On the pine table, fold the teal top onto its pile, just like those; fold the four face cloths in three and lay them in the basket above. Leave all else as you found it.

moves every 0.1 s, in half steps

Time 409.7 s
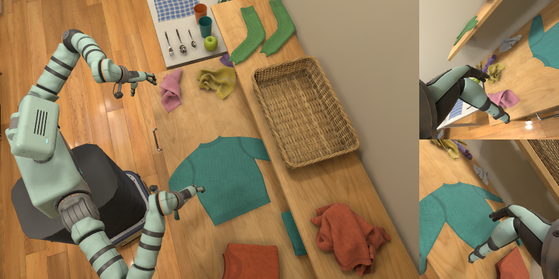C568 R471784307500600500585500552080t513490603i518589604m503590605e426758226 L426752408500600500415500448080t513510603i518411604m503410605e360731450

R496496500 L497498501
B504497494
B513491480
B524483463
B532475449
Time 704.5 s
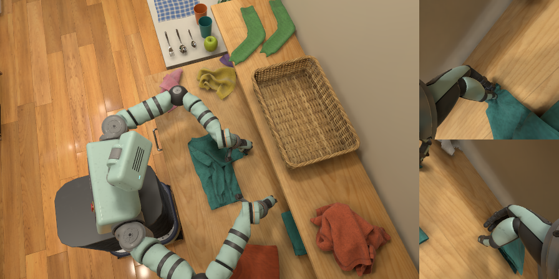C568 R545809302499600501588500547020t513523604i518555605m503556605e483761229 L529829368500600499402500479000t511467605i519458606m505456605e454786419

hold
L496488498500504500500
L495474496500506500500
L494466493500508500500
L493462492500512500500
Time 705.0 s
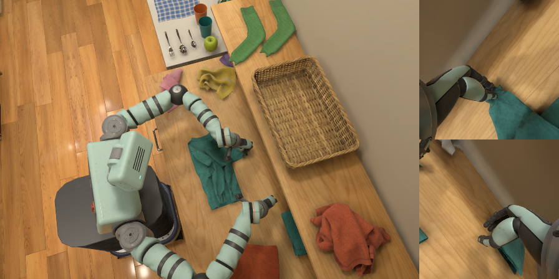C568 R545809302500600500588500548020t513523604i518555605m503556605e483761229 L529825367500600499401500483000t511467605i519458606m505456606e454784419

L492466490501514498500
L491472485500516500500
L492476479500520500500
L494478471500524500500
L493478464500528500500
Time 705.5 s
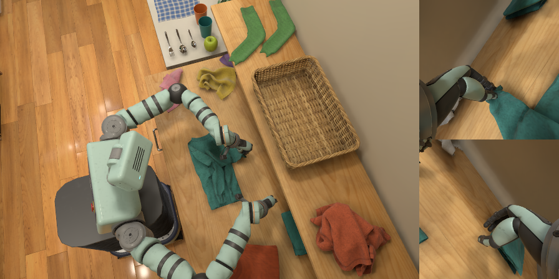C568 R545809302500600500588500548020t513523604i518555605m503556605e483761229 L527818362500600499400500498000t511467605i519458606m505456606e455781419

L492480461500530500500
L491482456498532499500
L490484454498534499500
L490488456500534500500
L488494459500534500500
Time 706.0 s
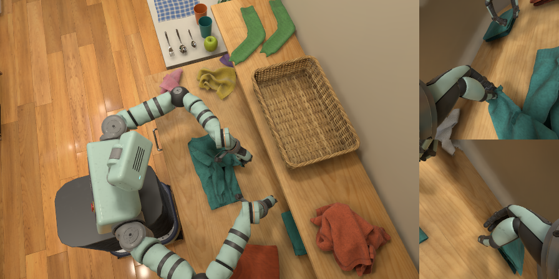C568 R545809302500600500588500548020t513523604i518555605m503556605e483761229 L525814349500600500405500531000t511467605i519458606m505456606e457782414

L485496460500534500500
L484498464497532501500
L481500465497532501500
L481502465500532500500
L479502464500532500500
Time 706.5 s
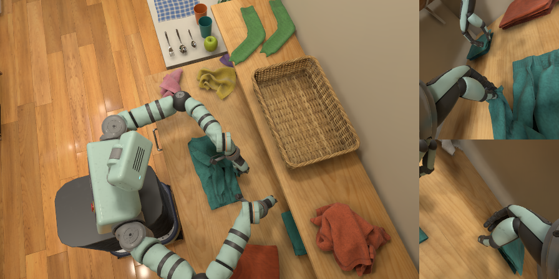C568 R545809302500600500588500548020t513523604i518555605m503556605e483761229 L521815339499600499419500559000t511467605i519458606m505456606e459785411

L478502466500530500500
L479502468500528500500
L480504471498526499500
L482508472498524499500
L484512473500522500500
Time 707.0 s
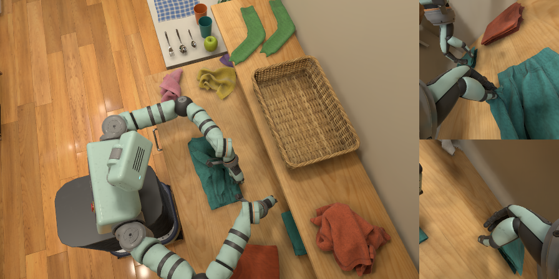C568 R545809302500600500588500548020t513523604i518555605m503556605e483761229 L516817330500600499438500578000t511467605i519458606m505456606e460789406

L487516476500520500500
L486520478500518500500
L485520480500516500500
L487518481500514500500
L492510490500508500500
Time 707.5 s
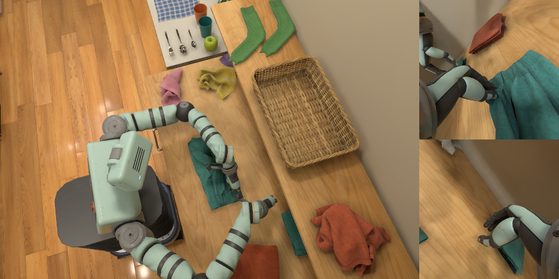C568 R545809302500600500588500548020t513523604i518555605m503556605e483761229 L513822323499600500452500587000t511467605i519458606m505456606e461794402

hold
hold
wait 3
L498498504
hold
hold
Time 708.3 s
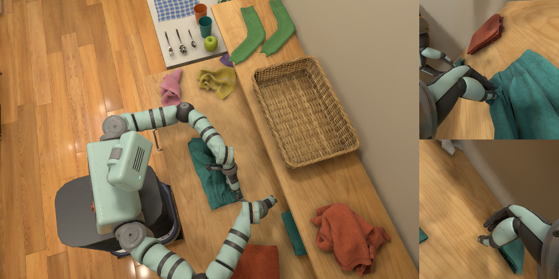C568 R545809302500600500588500548020t513523604i518555605m503556605e483761229 L513823323499600500452500588000t511467605i519458606m505456606e461794402

hold
L494494495500504500500
L492494488500508500500
L492494483500510500500
L495494482500510500500
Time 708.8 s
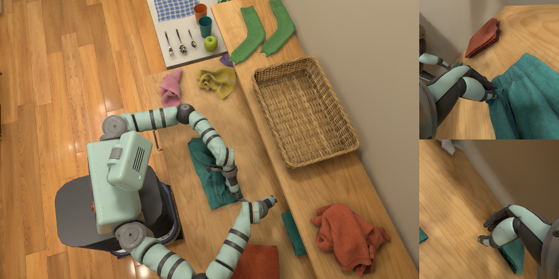C568 R545809302500600500588500548020t513523604i518555605m503556605e483761229 L512823320499600500458500591000t511467605i519458606m505456606e462794400

L497498483500508500500
L496502485498506499500
L498506486498504499500
L501506489500504500500
L498504495
